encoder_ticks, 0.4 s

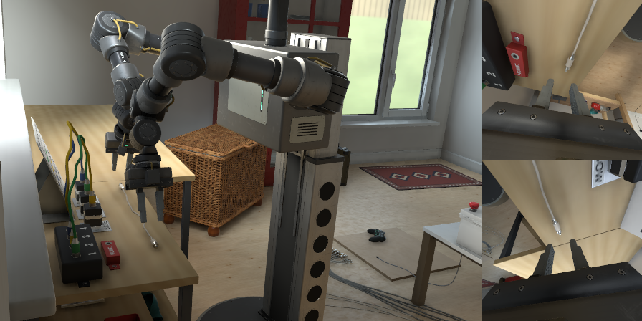R joints 106 15 -131 122 -75 3 112, 415 -275 80, -5 -42 -91, 98 -21 5, 32. L joints 106 -7 -131 101 -73 10 95, 479 140 79, 7 44 -89, -99 10 -3, 32. Torso joints 659. Base. Camera 950 1274 601, -51 -81 -29, -85 52 7
3257,2219,559,3432,1195,2080,3322,32,3257,1973,562,3194,1222,2167,3131,32,659,0,0,2048

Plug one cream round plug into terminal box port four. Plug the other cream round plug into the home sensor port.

3230,2146,501,3386,1201,2100,3289,32,3224,1900,524,3143,1197,2191,3108,32,660,0,0,2048
